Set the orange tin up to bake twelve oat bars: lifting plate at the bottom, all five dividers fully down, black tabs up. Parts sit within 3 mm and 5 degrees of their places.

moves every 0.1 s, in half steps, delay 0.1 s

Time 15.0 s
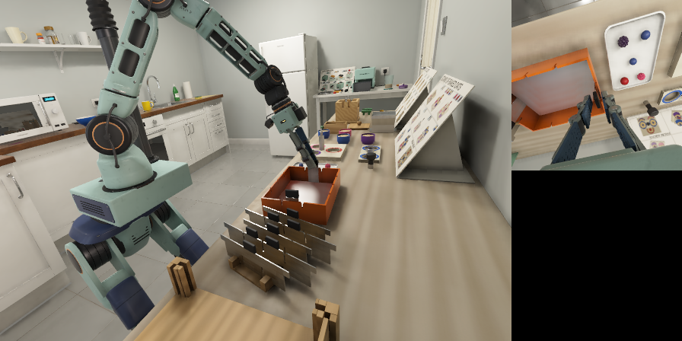C522 R533567431538591482544500590024e443445425

R487422478498488502500
R478434460498480502500
R470464441500470502500
R466490429500464502500
R463498426500462502500
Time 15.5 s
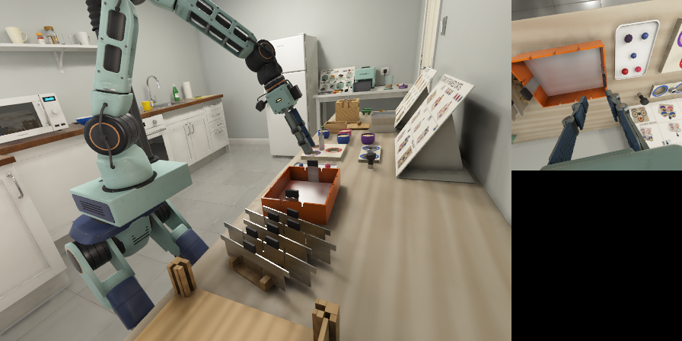C522 R528552423539591487530500595043e430438416

R462500430498462502500
R461500428498462502500
R463502428500462502500
R463502426498462502500
R461502426498462502500
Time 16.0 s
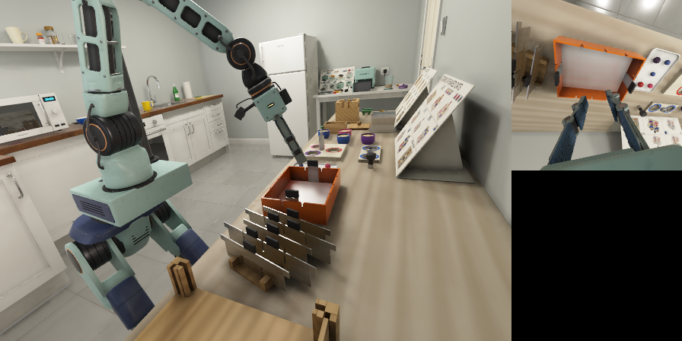C522 R518551404540591502495500600043e419435406

R461498428500460502500
R461498428500460502500
R463500428498462500500
R461502428498462500500
R459502427498462502500
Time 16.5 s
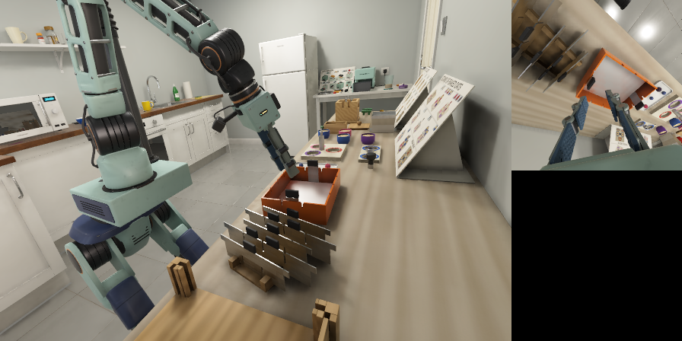C522 R507551384536592515460500592043e415435398

R461502428498462502500
R464508432498464502500
R470516441498470502500
R478524460498480502500e506516456
R487524478498488500500
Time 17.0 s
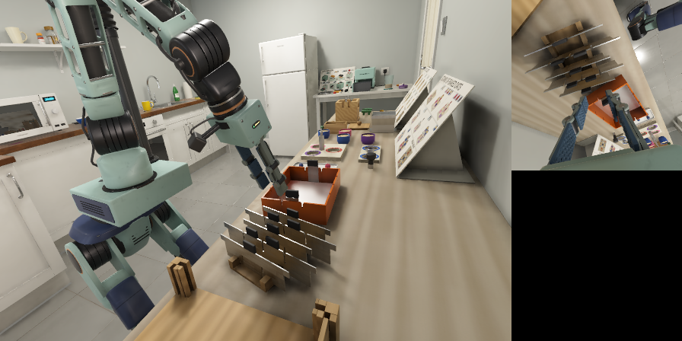C522 R497553365528592526432500573043e416438386

hold
R500502500
hold
hold
R502518502500500502500
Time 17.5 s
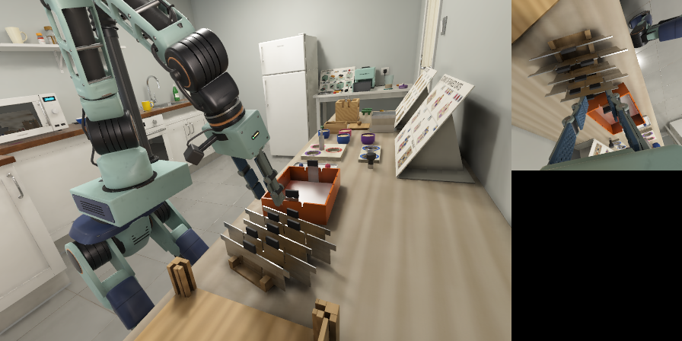C522 R495556362526593527428500569043e416440382

R505536503
R504544501498502502500
R502542502
R500536502
R500530500
